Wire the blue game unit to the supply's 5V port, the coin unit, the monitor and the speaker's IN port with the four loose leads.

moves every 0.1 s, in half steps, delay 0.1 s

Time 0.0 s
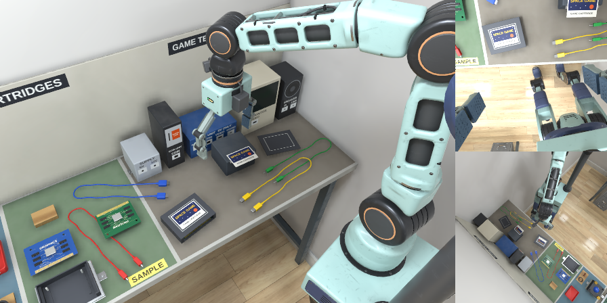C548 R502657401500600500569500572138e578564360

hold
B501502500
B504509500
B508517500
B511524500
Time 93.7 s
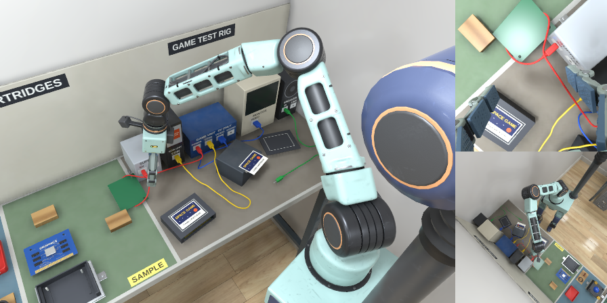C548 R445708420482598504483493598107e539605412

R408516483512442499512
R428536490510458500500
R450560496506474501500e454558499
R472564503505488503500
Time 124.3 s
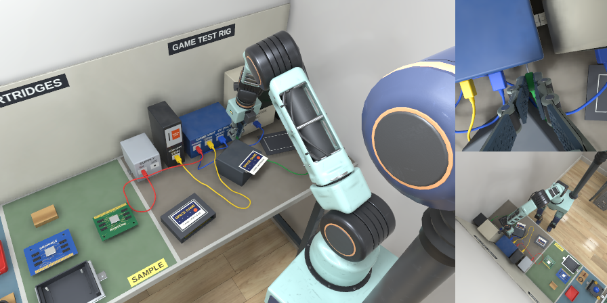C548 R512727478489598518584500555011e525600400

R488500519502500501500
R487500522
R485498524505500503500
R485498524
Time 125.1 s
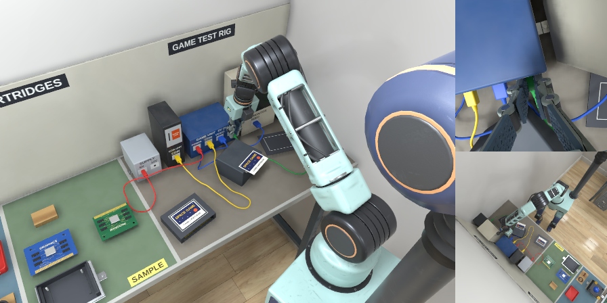C548 R510727481488598517583500555011e524603402

R497500505
R502500500502502500500
R502500500
R502500500500500500500
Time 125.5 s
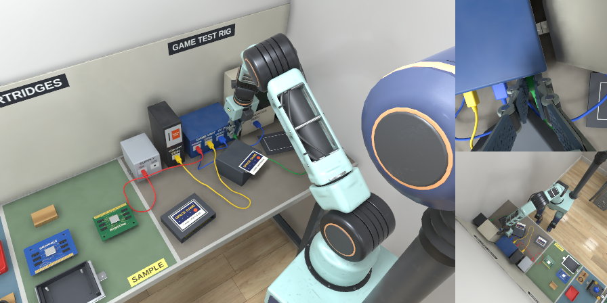C548 R510727481488598518584500555011e524602401

hold
hold
hold
R500500500500500500513
hold
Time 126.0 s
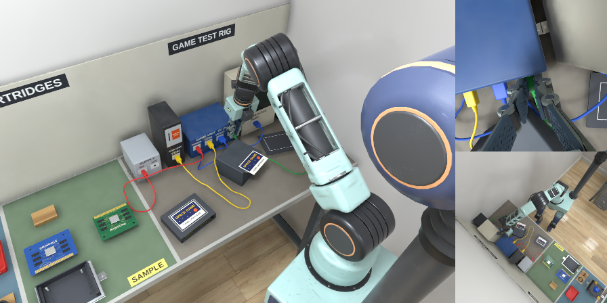C548 R510727481488598518583500555011e524602401

hold
hold
hold
hold
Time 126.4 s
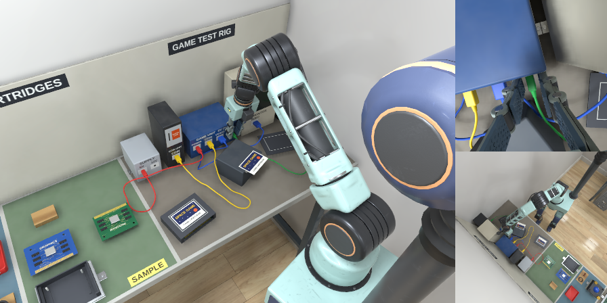C548 R510727481488598518583500555024e524602401

R502478493
R509454486
R513438476500500500503
R515432470500500500514
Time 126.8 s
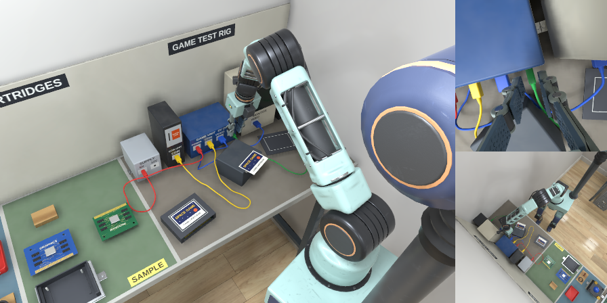C548 R512721479488598518583500555024e525598399

R519428458
R522422445498500500522
R524420437
R525420432498500499521
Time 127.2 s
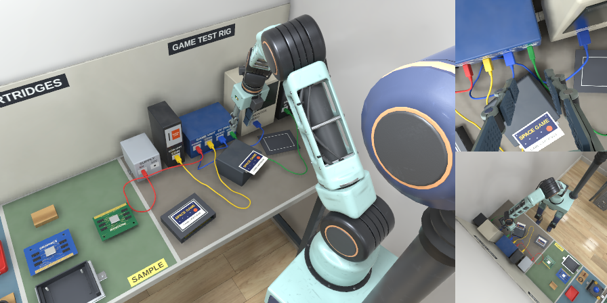C548 R516704469488597519583500555049e530585387

R525424434
R523432441498500499511
R516450455e528470446
R510468471
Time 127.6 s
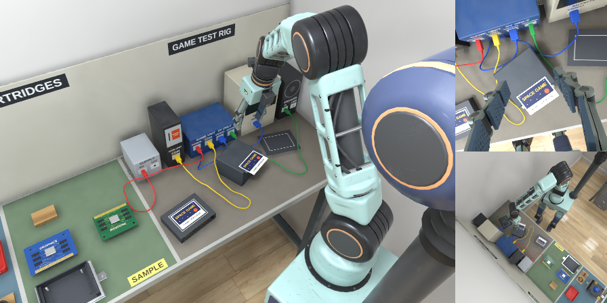C548 R521688455488597519583500555070e540573371

R503486487
hold
R500500500
R500500500
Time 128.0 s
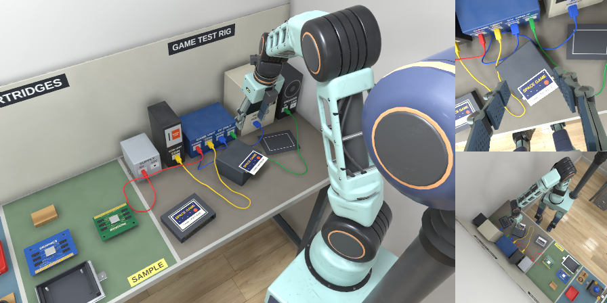C548 R522685453488598518584500555070e542570366

hold
hold
hold
hold
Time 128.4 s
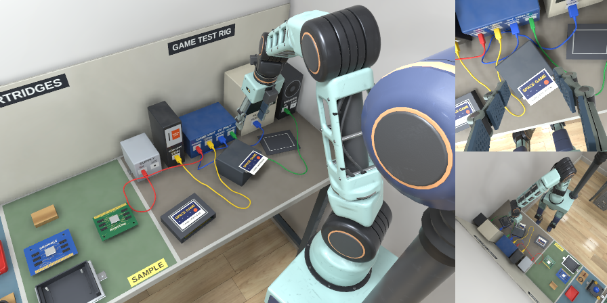C548 R522685453488598518584500555070e542570366

hold
hold
hold
hold
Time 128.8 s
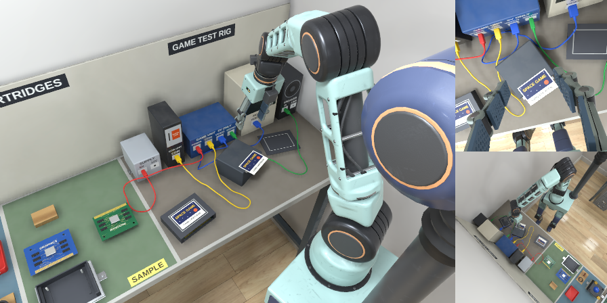C548 R522685453488598518584500555070e542570366

done
